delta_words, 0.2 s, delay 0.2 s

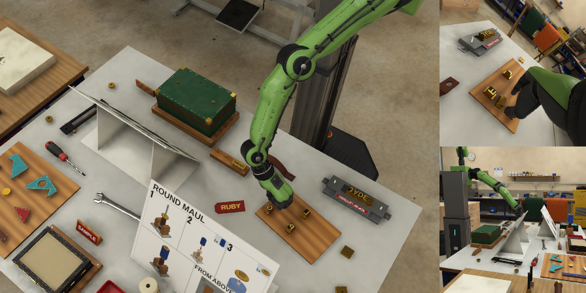R 173 1279 698, -4 100 -3, 81 2 -59, 19, tips 15 23 124, 15 71 125, 6 43 74, -10 41 66. Base. Camera 2150, -1 81 58, 100 1 0

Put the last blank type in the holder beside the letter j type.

R right 7 down 19 away 12 tipnear 1 cw 1 close 5t500504500i500496500m500500500r500500500 B500500500
